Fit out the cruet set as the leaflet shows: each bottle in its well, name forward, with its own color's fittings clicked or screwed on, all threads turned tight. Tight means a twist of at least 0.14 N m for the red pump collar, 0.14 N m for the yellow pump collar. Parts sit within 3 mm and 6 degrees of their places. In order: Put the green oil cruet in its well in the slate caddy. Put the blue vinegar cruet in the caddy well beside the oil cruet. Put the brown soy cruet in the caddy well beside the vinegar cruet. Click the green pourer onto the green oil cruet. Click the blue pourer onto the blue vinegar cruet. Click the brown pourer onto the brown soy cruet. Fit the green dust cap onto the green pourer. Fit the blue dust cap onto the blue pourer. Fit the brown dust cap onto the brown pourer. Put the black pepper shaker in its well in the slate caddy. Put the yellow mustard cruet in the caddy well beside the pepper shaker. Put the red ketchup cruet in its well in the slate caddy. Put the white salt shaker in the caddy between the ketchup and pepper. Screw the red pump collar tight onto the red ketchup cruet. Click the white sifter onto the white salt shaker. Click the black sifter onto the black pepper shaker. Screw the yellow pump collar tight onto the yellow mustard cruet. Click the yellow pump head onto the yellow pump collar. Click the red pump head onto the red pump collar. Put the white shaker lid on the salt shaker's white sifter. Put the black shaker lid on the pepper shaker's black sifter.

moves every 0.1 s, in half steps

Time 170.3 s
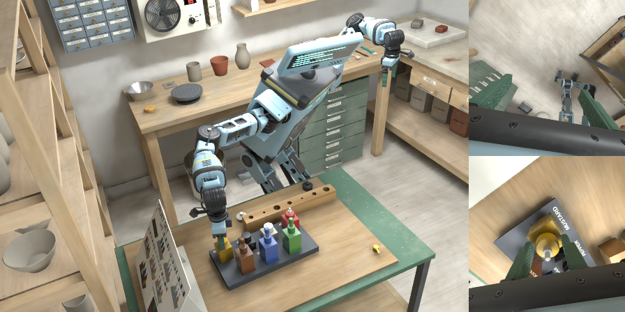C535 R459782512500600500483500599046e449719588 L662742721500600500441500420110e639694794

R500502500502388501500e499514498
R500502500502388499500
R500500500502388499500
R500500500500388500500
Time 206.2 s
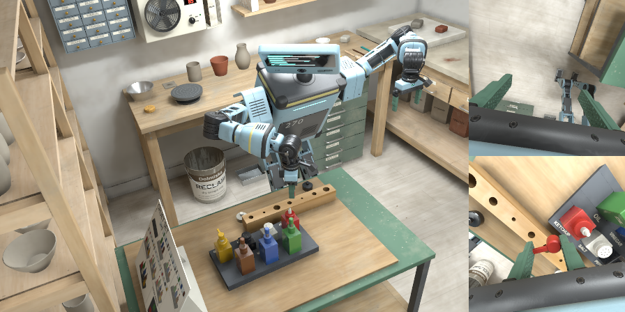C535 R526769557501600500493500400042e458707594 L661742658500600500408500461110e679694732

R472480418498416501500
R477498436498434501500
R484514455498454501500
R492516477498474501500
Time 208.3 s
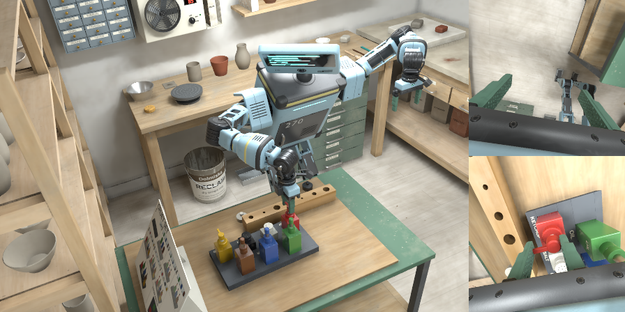C535 R522775545501600499538499407042e460713592 L661742658500600500408500461110e679694732

R502488499
R502490499
hold
hold
hold
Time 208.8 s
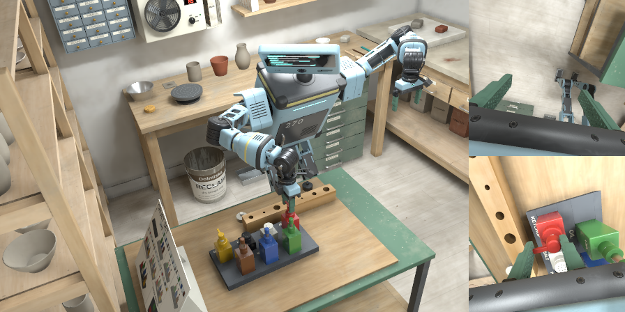C535 R522774544501600499538499407042e461712592 L661742658500600500408500461110e679694732

R500502500
R500506500500500500511
hold
hold
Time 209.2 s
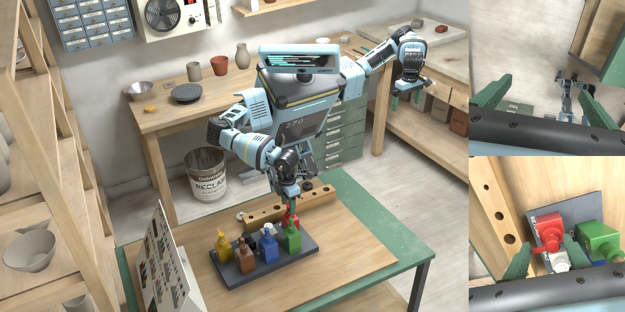C535 R522774544501600499538499407053e461712592 L661742658500600500408500461110e679694732

hold
R498494501
R497468503500502500500
R489444507500508500508
R452462521500530500500
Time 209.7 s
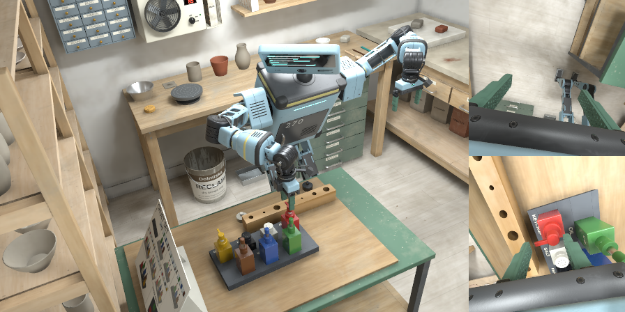C535 R521768545501600499535499406054e460710593 L662742658500600500408500461110e679694732

R411500538500552500500e413516540
R391534548500564500500e398534550
R391548548502566499500
R395558549502566501500
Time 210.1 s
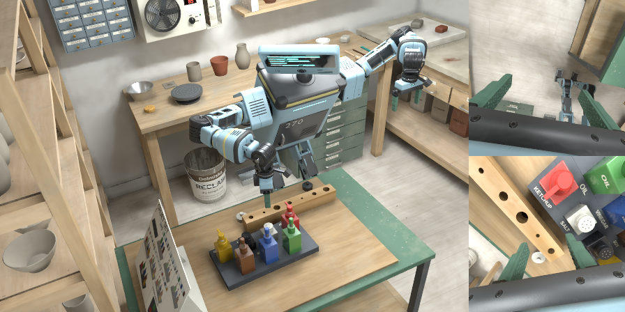C535 R500773554501600499492499400061e440715603 L661742658500600500408500461110e678694732

R399564548502562501500
R402568545502560501500
R409568541502556501500
R434564530501540502500
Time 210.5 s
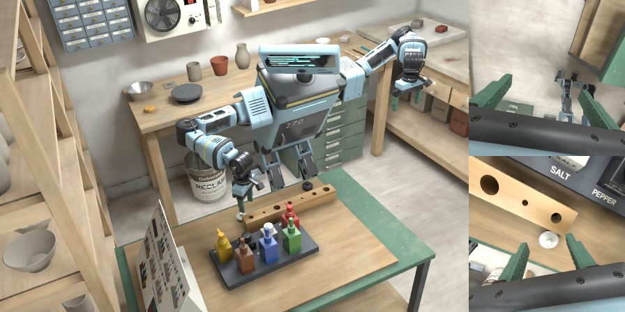C535 R479787564501600500449500414061e424727617 L661742658500600500408500461110e679694732

R462554519500522500500
R486532508500510500500
hold
hold
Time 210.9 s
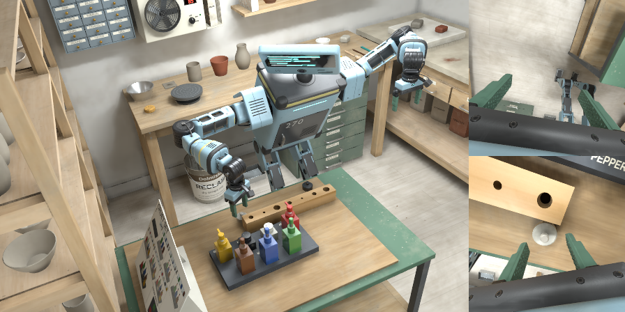C535 R474794566501600500440500420061e421731621 L662742658500600500408500461110e679694732

hold
R504522501501500502500
R506542500
R504550501
